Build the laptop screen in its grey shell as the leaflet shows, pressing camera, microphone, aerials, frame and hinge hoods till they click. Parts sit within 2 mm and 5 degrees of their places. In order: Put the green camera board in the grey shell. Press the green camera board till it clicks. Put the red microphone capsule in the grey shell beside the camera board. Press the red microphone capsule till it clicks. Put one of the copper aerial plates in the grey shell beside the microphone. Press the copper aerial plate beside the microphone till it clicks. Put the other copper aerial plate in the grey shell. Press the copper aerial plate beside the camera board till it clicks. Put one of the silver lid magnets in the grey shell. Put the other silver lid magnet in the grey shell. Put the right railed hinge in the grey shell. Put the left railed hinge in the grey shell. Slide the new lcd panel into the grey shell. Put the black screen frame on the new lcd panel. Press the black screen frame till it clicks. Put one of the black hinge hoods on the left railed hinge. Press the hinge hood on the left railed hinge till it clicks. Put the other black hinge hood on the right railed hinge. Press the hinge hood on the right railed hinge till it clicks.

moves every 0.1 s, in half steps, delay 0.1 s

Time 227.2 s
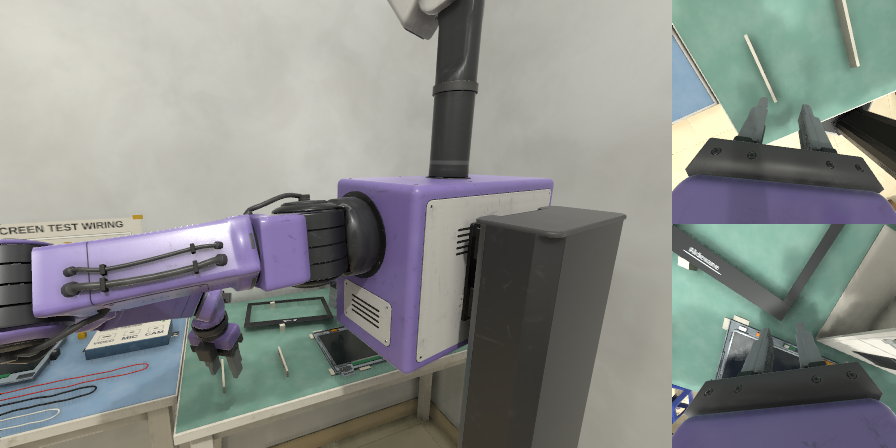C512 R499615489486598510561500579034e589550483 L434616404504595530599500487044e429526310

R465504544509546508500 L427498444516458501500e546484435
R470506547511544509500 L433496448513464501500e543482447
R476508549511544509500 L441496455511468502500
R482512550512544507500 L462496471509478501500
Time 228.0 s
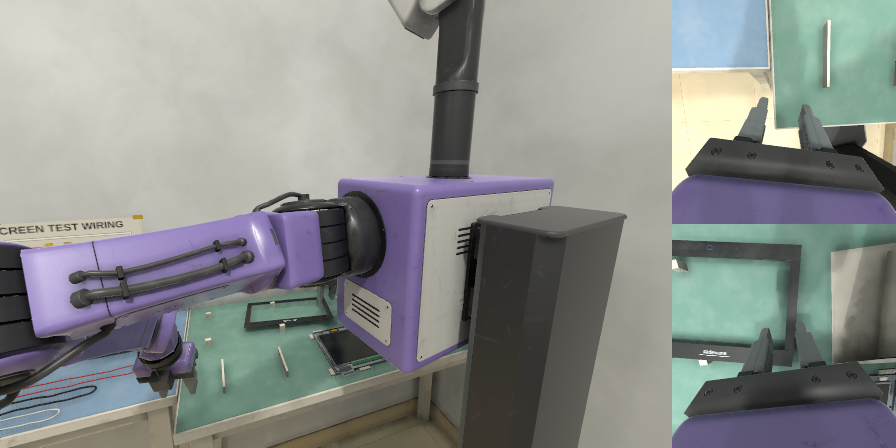C512 R491618505488595529593500538034e579553480 L418615392493591542598500518044e439523298

R505518541510530504500
R504514524
R503510514
R501506503
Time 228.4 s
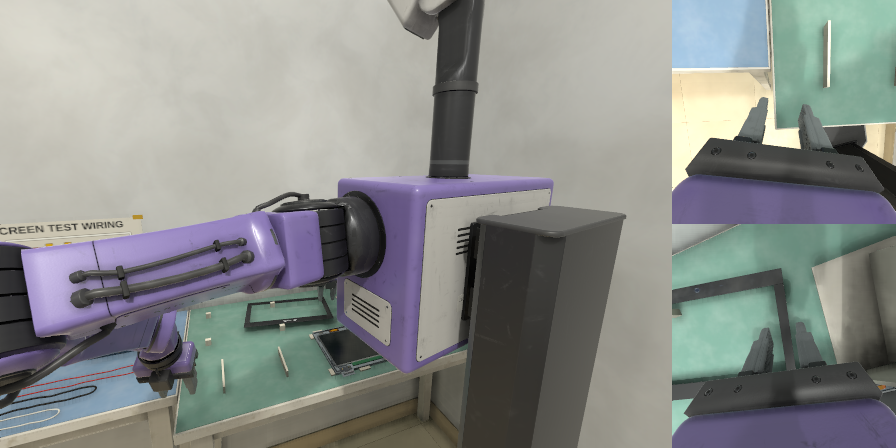C512 R491621512492593535598500522034e577554479 L418615392493591542598500518044e439523298

hold
hold
hold
hold
hold
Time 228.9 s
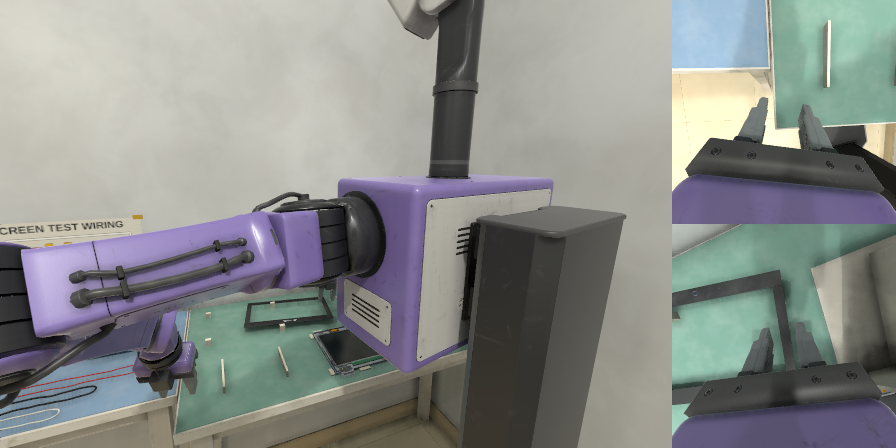C512 R491621512492593535598500522034e577554479 L418615392493591542598500518044e439523298

hold
R500508500501502498492
R499518497502502497500
R499524497502502497500
R499524497
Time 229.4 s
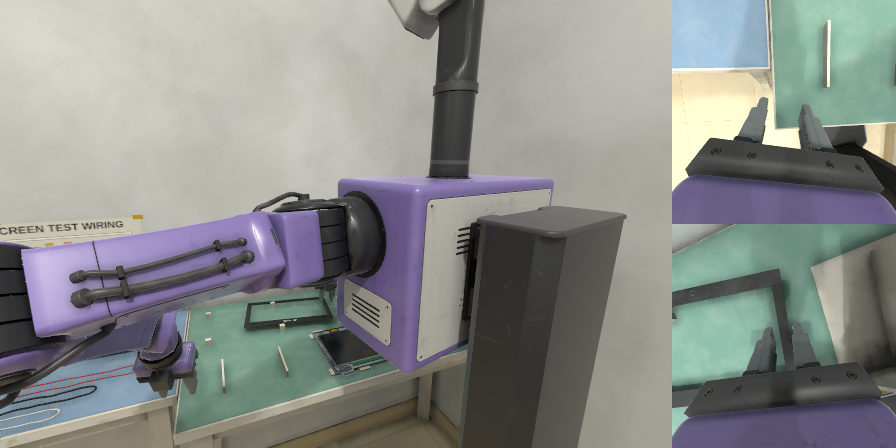C512 R491624512494593536598499521026e576555479 L418615392493591542598500518044e439523298

R501520498
R501514498
hold
R500504500
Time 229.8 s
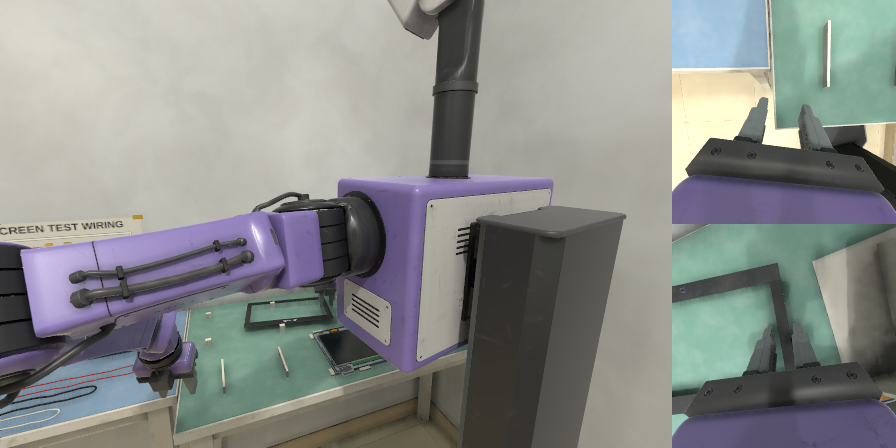C512 R491626512494593537598498521026e575556478 L418615392493591542598500518044e439523298

R500502500
R500502500500500500483
hold
hold
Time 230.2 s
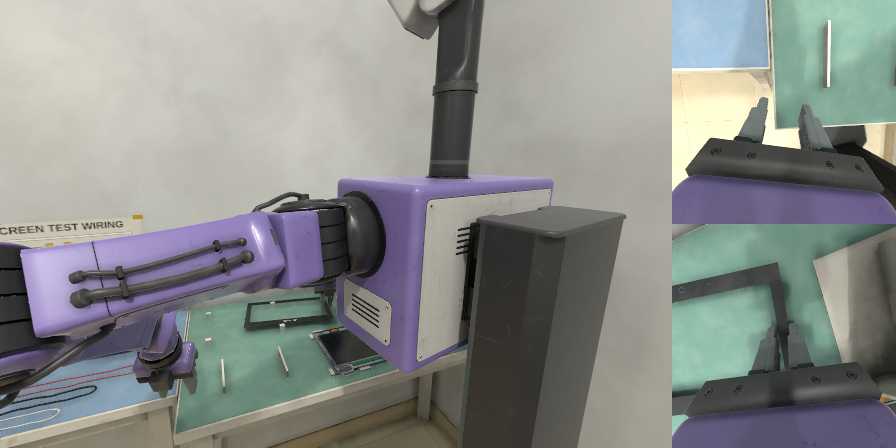C512 R491627512494593537598498521008e575556478 L418615392493591542598500518044e439523298

hold
R500492500
R500482500
R500476500
R500478500e505496503
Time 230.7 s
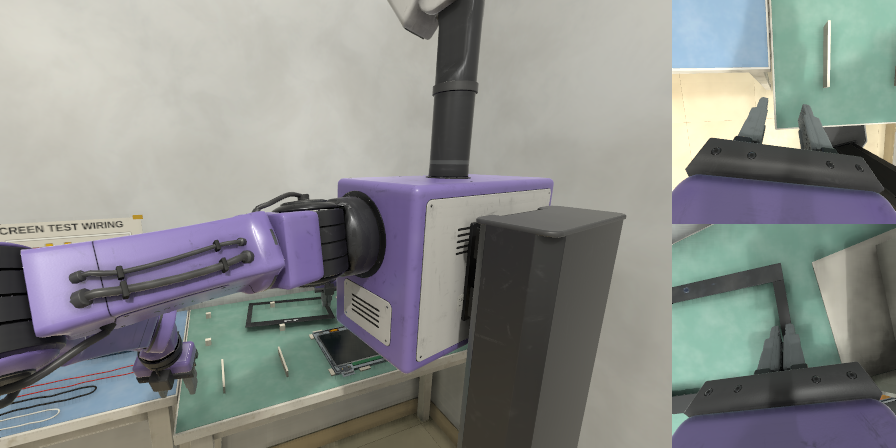C512 R491625512494593537598498521008e576555478 L418615392493591542598500518044e439523298

R500484500
hold
hold
hold
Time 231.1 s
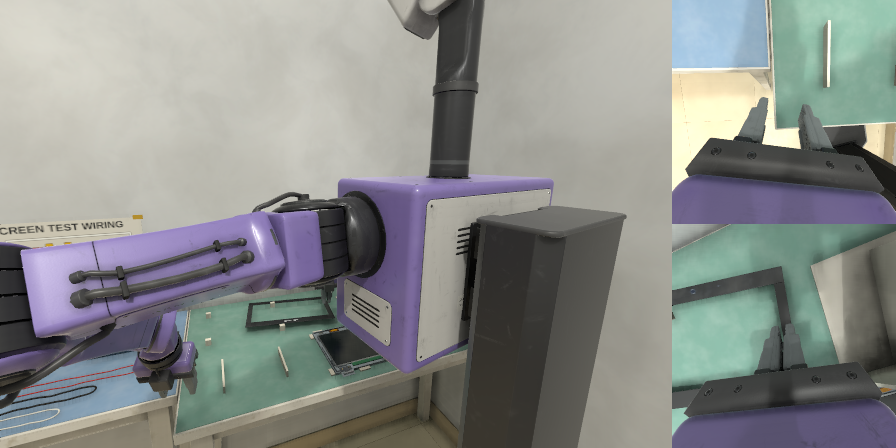C512 R491623512494593536598498521008e576555479 L418615392493591542598500518044e439523298

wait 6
R503500502500500500522
R505502503
R506504506501500503500
R504506505500498504500
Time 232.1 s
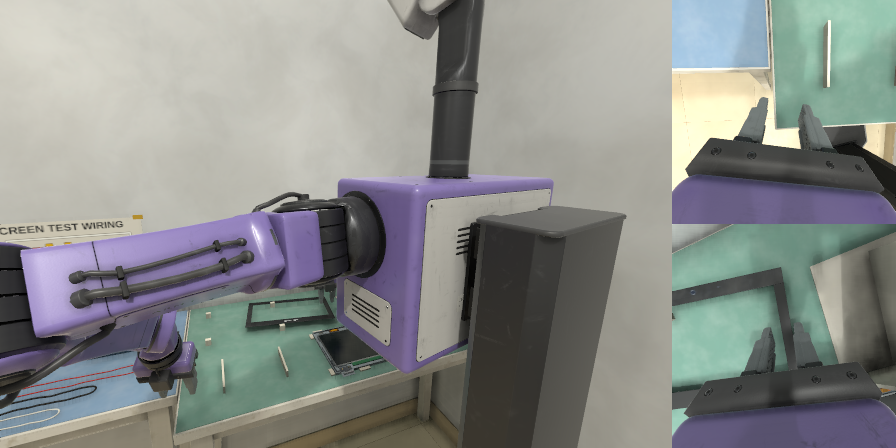C512 R492623512494593537598498521030e576555479 L418615392493591542598500518044e439523298

R503514502
R503522499
R501526498
R501522498
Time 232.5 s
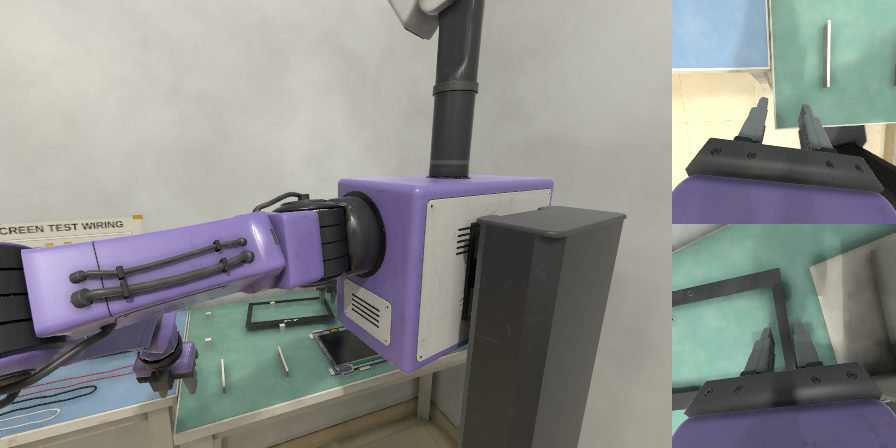C512 R492625512492593536598500522030e577557478 L418615392493591542598500518044e439523298

R501514498
hold
hold
R500500500
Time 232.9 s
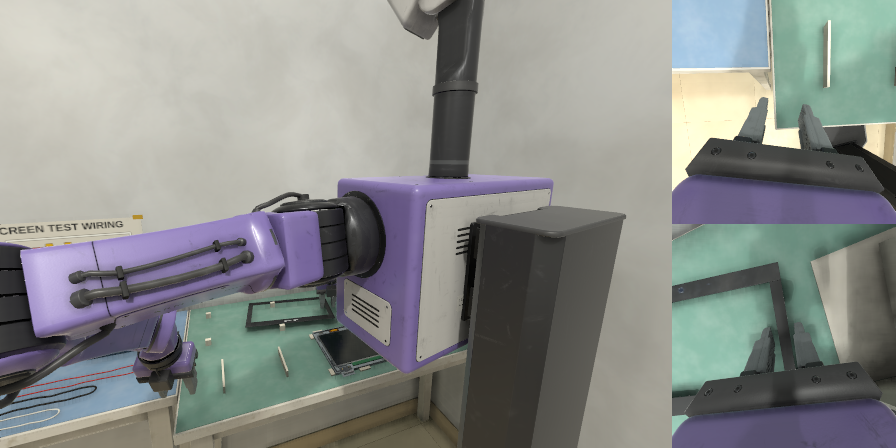C512 R492628512492593536598500522030e577557478 L418615392493591542598500518044e439523298

R500500500500500500479
hold
hold
hold
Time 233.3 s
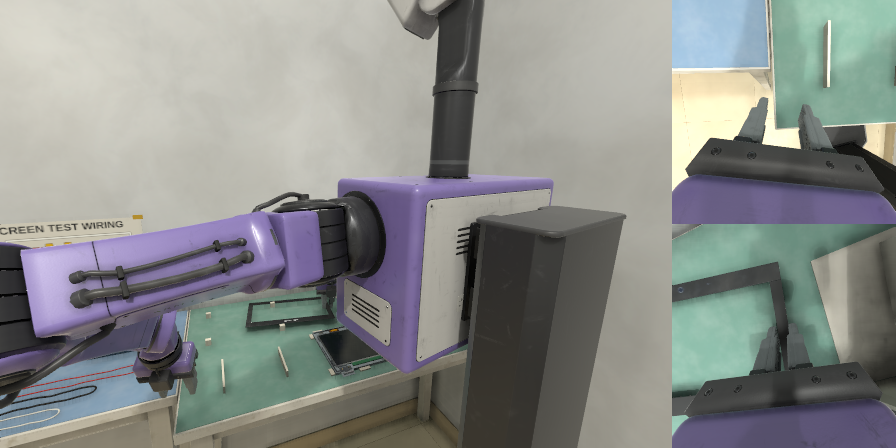C512 R492628512492593536598500522015e577557478 L418615392493591542598500518044e439523298

R500492500
R500482500
R500474500
R500478500
R500484500
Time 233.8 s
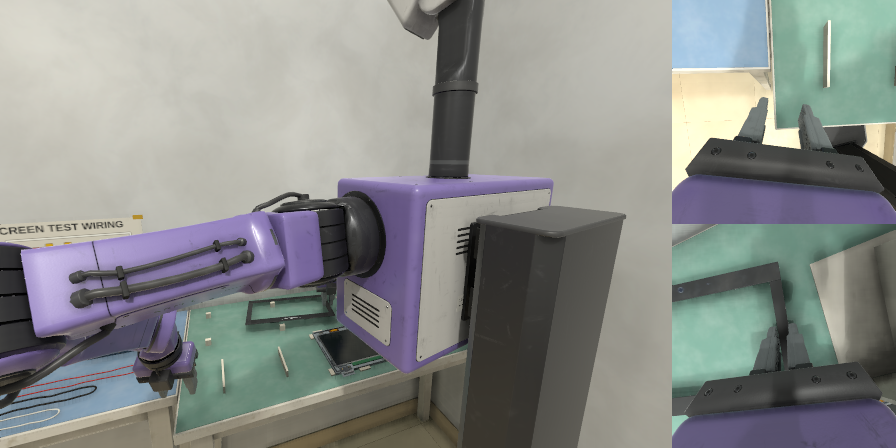C512 R492625512492593536598500522015e578556479 L418615392493591542598500518044e439523298

hold
hold
hold
R500492500 L516498515500498500460
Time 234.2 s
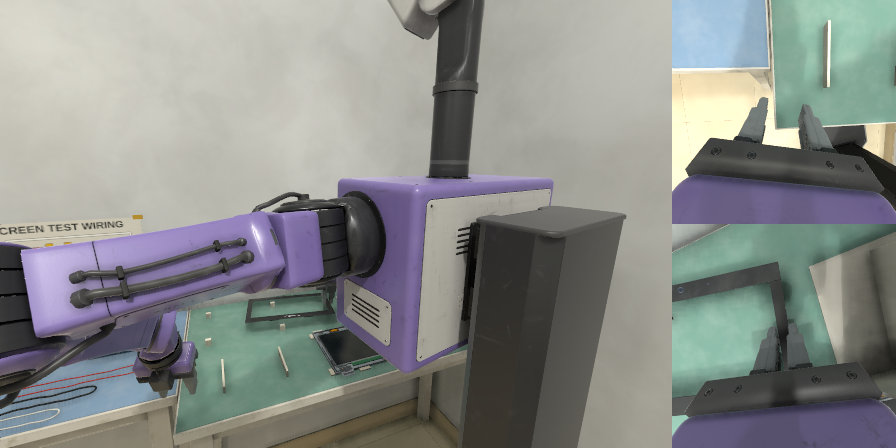C512 R492624512492593536598500522015e578555479 L418615392493591542598500518044e439523298

R503482495 L535498534500496500460
R509478475 L561496560500496500477
R518482452500498500500 L578496575500494500500
R526490422502496501500 L589494584500494500500
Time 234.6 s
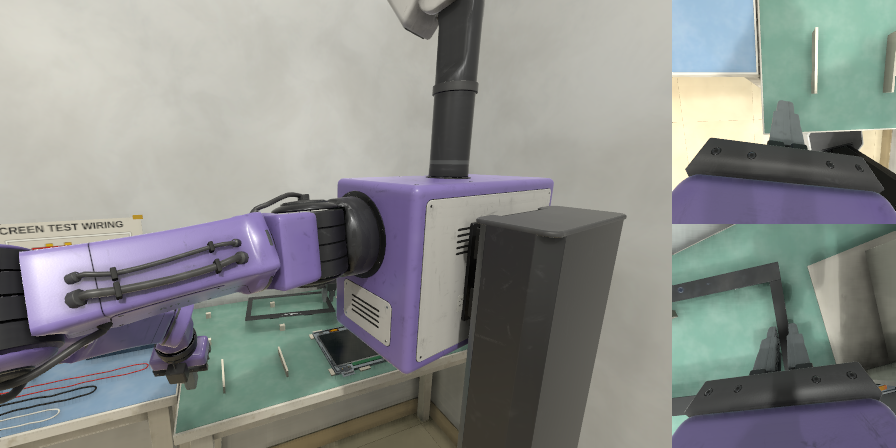C512 R493621509492593537598500522015e580554480 L426615400492591541598500520000e434525304

R536494402503494499500e542506505 L592494587502492501500
R545500389503494499500e546510503 L591494588502492501500
R553500387503492499500 L592496587502492501500
R562502390 L591494588500492500500
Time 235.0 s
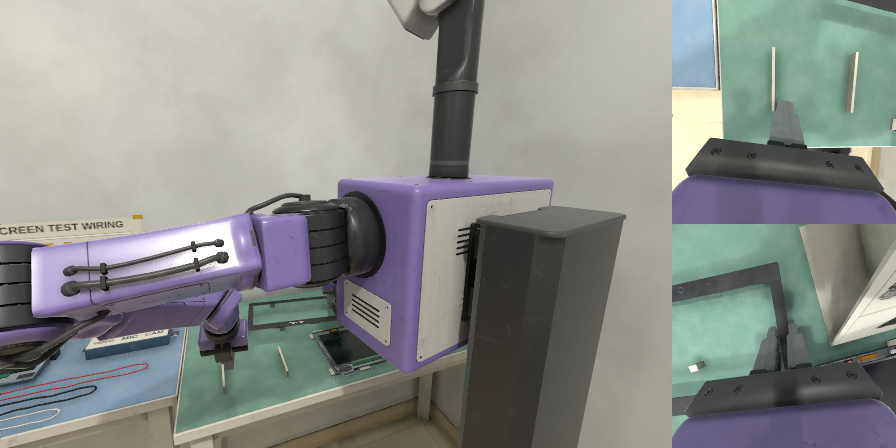C512 R500620492490592538597500525015e588555481 L442614415490590541597500525000e424528320

R571502396502492501500 L591494588500492500500
R584502404502494501500 L591494588500492500500e473526644
R597502417503492499500 L592494587502492501500e487526648
R610502435503494499500 L592494587502492501500e499530644
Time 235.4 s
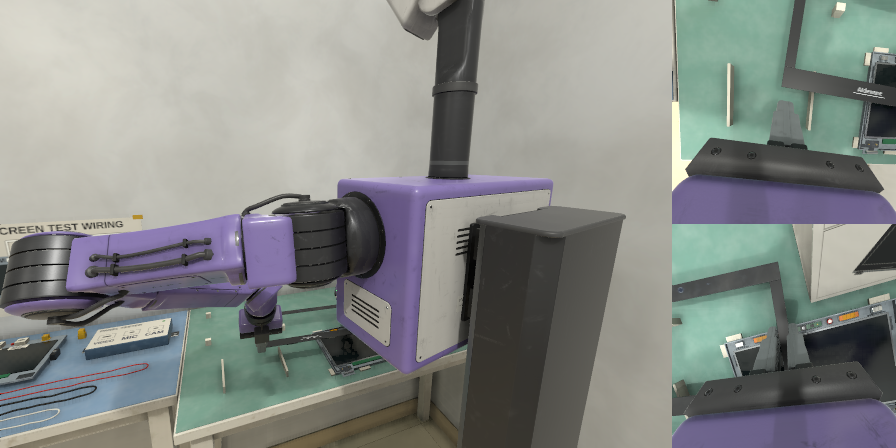C512 R513620475487591539596501529015e598555481 L457613430487591540596500529000e418532344

R620502453503492499500 L592494587502492501500e511524647
R626502473503494499500 L592494587501492498500
R629500491503492499500 L590494586501492498500
R628500510503494499500 L581494577
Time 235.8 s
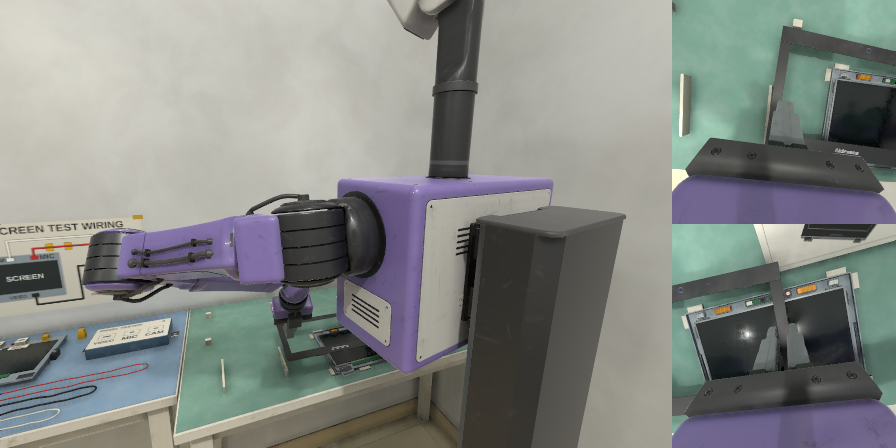C512 R533620469485590540594500534015e617551479 L472612445485590540594500534000e421536369

R625502523503494499500 L571496567502494501500
R609508526502496501500 L559496556
R588516522 L549496545502496501500
R552524514500498500500 L531498529
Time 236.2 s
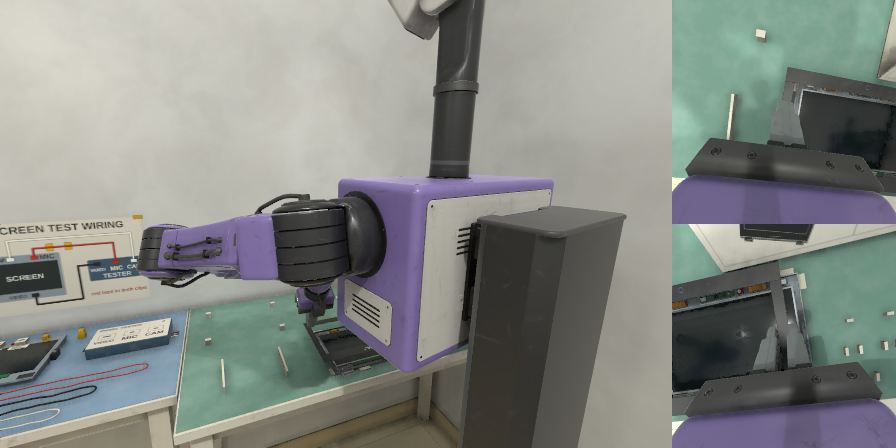C512 R553621473484590541593500537015e637542471 L484612455484590540593500537000e428538385

R526526507 L515498514
R505518503
hold
hold
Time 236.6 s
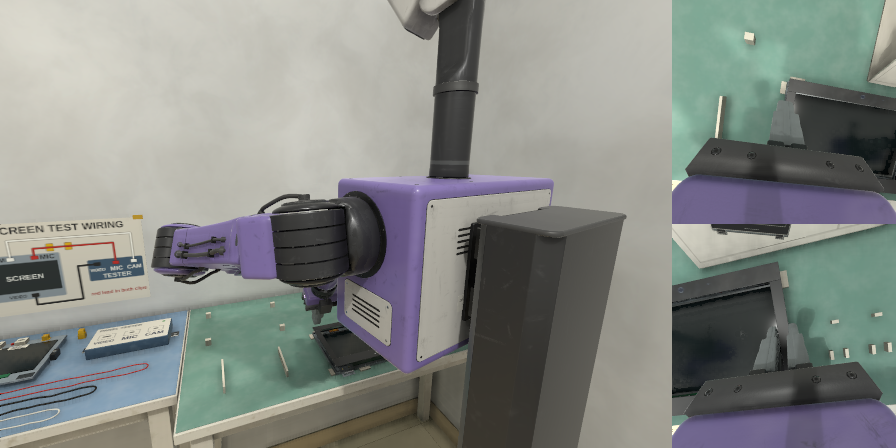C512 R556625474484590541593500537015e639541470 L485612457484590540593500537000e430538387

hold
hold
hold
hold
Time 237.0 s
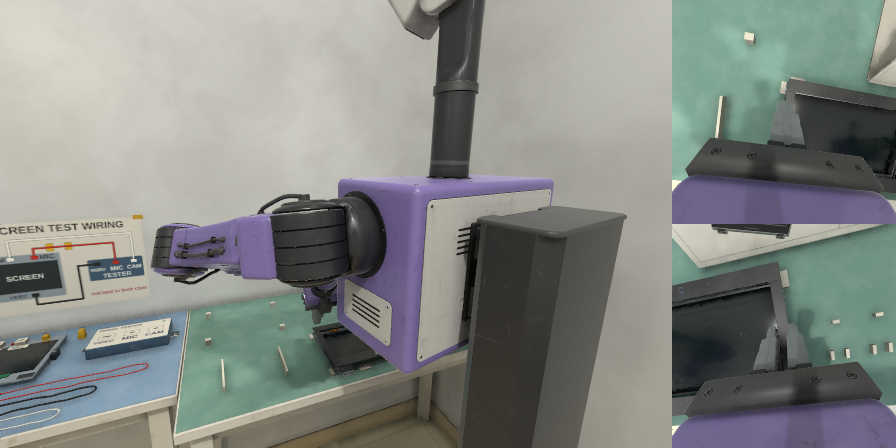C512 R556625474484590541593500537015e639541470 L485612457484590541593500537000e430538387

R499504497 L503508495
R499510497 L508516491
R502514497 L510522488
R501514498 L510522488
R501512498 L511524486
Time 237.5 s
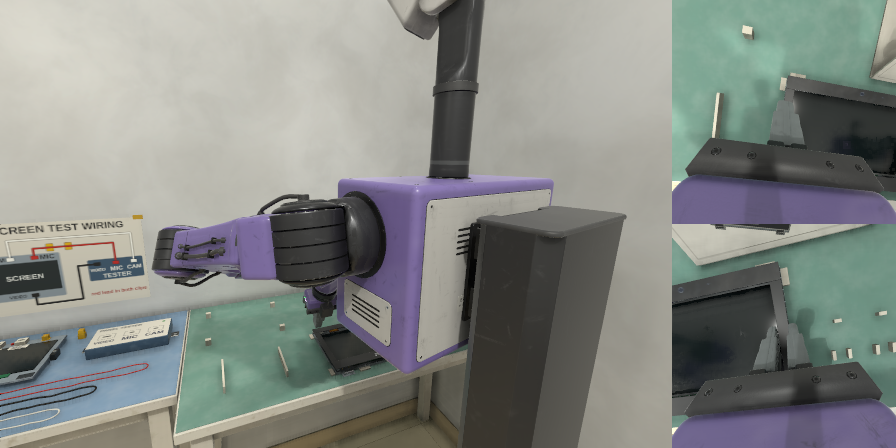C512 R556626474484590541593500537015e639542470 L487615455484590541593500537000e430540387

R500510500e500510496 L512524484
L511524486
R500504500500500500510 L511522486
R500500500500500500505 L511522486
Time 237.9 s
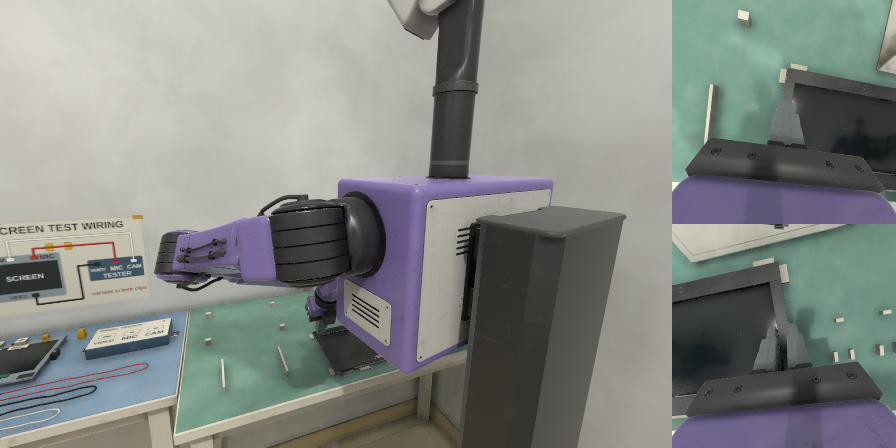C512 R556628474484590541593500537017e639543470 L489619453484590541593500537000e431542387

R500498500 L511522486
R499490502 L511522486
R497484505 L510522488
R497484505 L511524486
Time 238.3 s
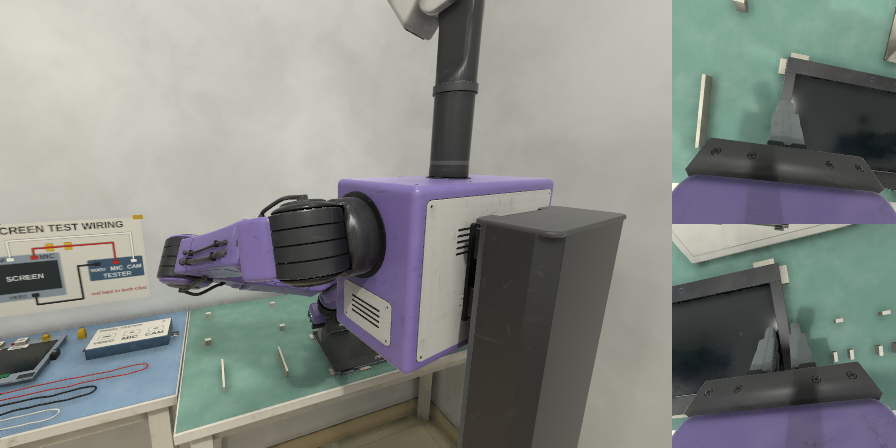C512 R556627474484590541593500537020e639543470 L491622451484590541593500537000e432544388

L511522486
L508516491
hold
hold
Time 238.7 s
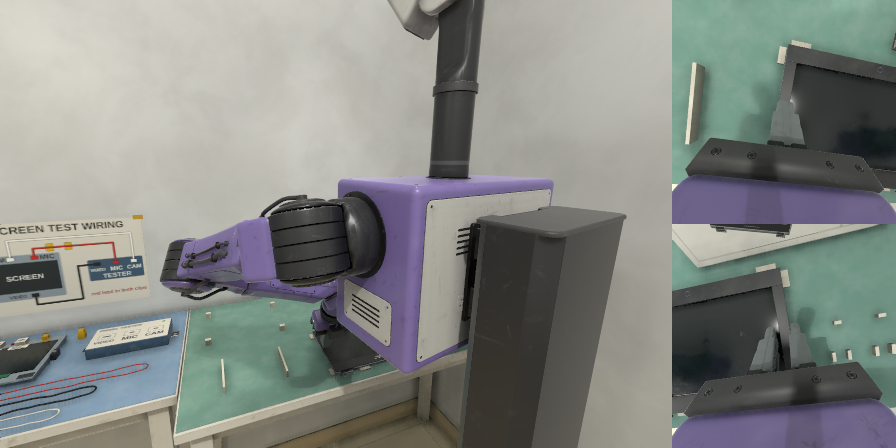C512 R556626474484590541593500537020e639542470 L492625449484590541593500537000e433546388

hold
R500500500500500500480
hold
hold
hold
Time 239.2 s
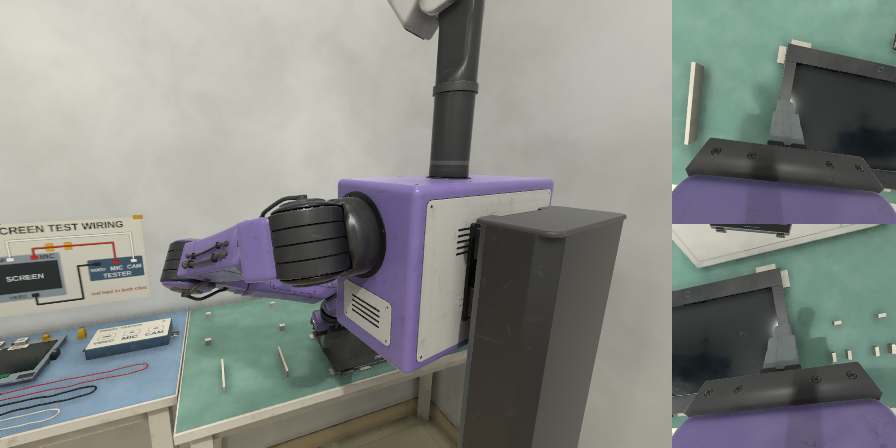C512 R556626474484590541593500537000e639542470 L492626449484590541593500537000e433546388

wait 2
R500504500 L500504500
R500510500 L500510500
R500514500 L500514500
R500514500 L500514500
R501512498 L500514500
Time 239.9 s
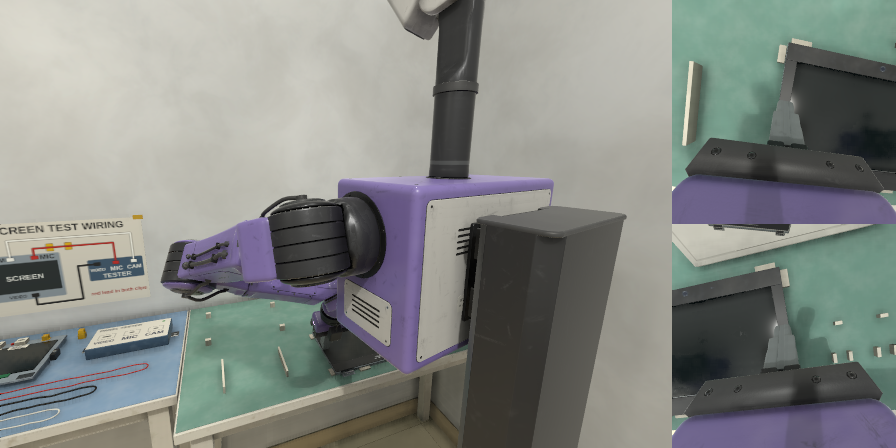C512 R556627474484590541593500537000e639543470 L492627449484590541593500537000e433547388

R501514498500500500500 L500514500
hold
L500514500
hold
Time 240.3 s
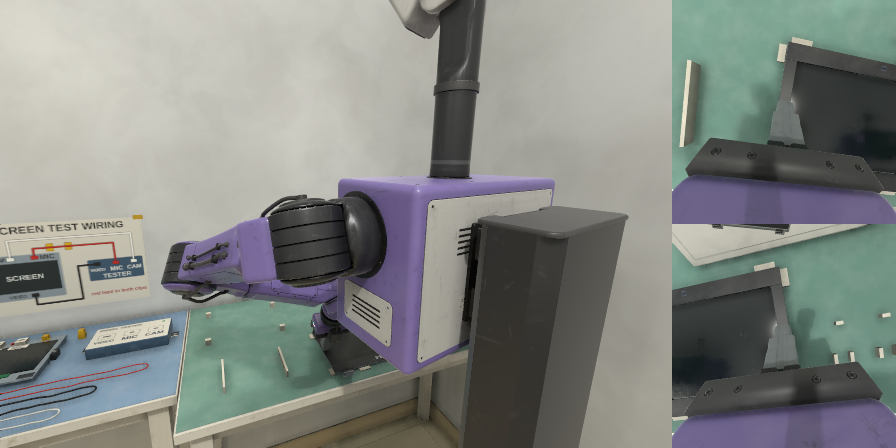C512 R556627474484589542593500537000e638543470 L492627449483589541593500537000e433547388

R500512500
hold
R500508500 L498508499
R500488500 L497490498
R505466503 L491468492
R524454525497500498500 L463452472498502499500
R549454545497498498500 L436446448498504499500e443458419
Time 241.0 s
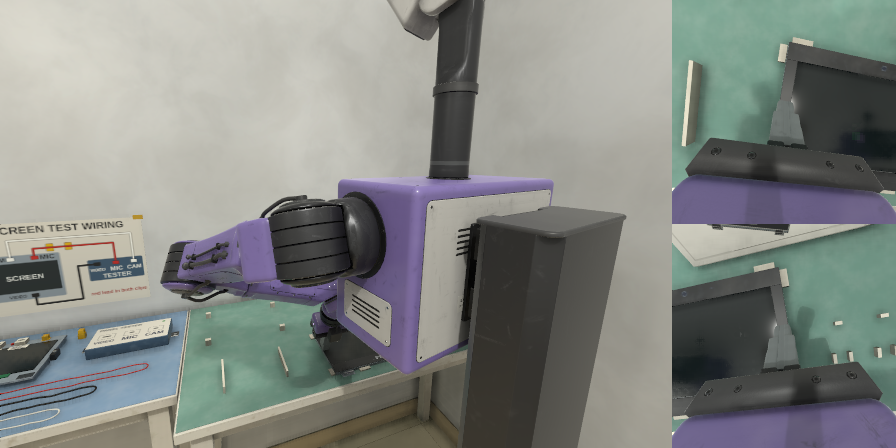C512 R556625475484590541593500537000e641540469 L491625449484590541593500537000e431544386

R566470549494498498500 L411456427498506499500
R571482540 L401466421500508500540
R571492533494500498500 L395478419500508500540
R572494529497500498530 L395484419500508500528
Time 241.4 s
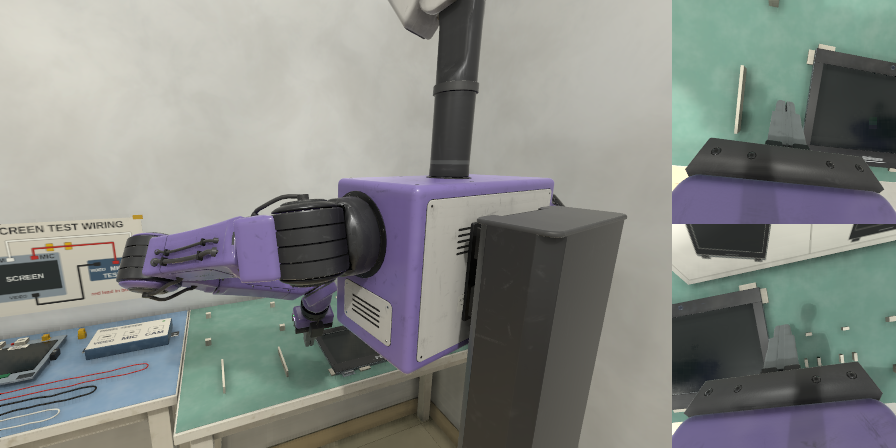C512 R567620482484591538593500538000e651530461 L477617437486590541594500533031e421537365

R572494522495498497500 L393490418497508501500
R572494513 L394494416497508501500
R573494508497498498500 L394498416499508502500
R575494509497498498500 L394500416500508500500
